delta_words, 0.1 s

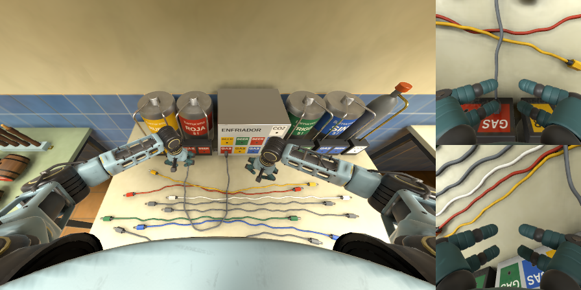R 193 641 272, 1 100 3, -88 -1 47, 27, tips 19 -21 109, 19 21 109, -19 21 109, -19 -21 109. L -175 642 324, 0 100 4, -100 0 1, 26, tips 19 21 109, 19 -21 109, -19 -21 109, -19 21 109. Base. Head 0 56. Camera 716, 0 83 56, 100 0 0

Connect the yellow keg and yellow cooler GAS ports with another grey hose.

R right 74 near 30 tipnear 1 cw 12 close 1t500500500i500500500m500500500r500499500 L left 24 up 12 near 11 tipaway 0 close 1t500500500i500500500m500500500r500500500 B500500500
